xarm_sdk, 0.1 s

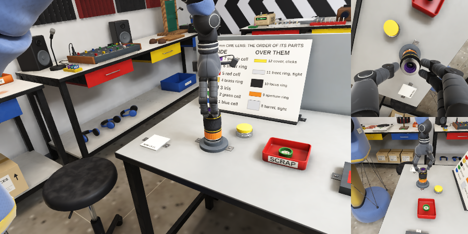R 631 -501 144, 0 0 -100, -99 -10 0, 49, tips 0 -37 176, 15 36 178, -15 35 178. Camera -86 -674 468, 83 35 -43, 33 -93 -12
arm.set_servo_cartesian([630.8, -501.0, 143.7, 179.8, 0.3, -84.0])
arm.set_gripper_position(276)
arm.move_thumb(0.0, -36.6, 176.5)
arm.move_index(15.2, 35.9, 177.7)
arm.move_middle(-15.2, 35.0, 178.2)

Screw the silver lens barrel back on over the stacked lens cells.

arm.set_servo_cartesian([629.2, -500.8, 144.0, 179.8, 0.4, -60.0])
arm.set_gripper_position(277)
arm.move_thumb(0.0, -36.0, 176.4)
arm.move_index(15.2, 36.0, 177.7)
arm.move_middle(-15.2, 35.1, 178.2)
